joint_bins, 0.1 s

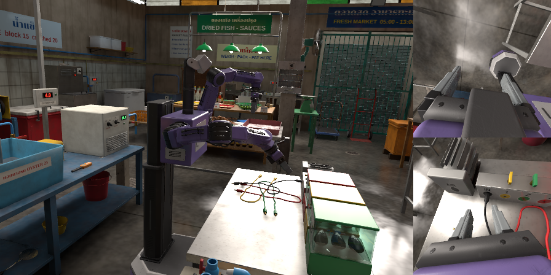R joints 109 34 69 106 47 62 49, 600 -52 895, 63 21 -74, 32 -95 0, 43. L joints 167 -14 -52 98 50 -103 -20, 364 460 1112, 0 0 -100, 0 -100 0, 94. Torso joints 630. Base. Camera 539 -1496 1357, -24 95 -22, 97 25 5

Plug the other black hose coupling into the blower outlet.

127 134 129 131 138 119 112 117 128 128 128 128 128 128 128 255 128 128 128 128
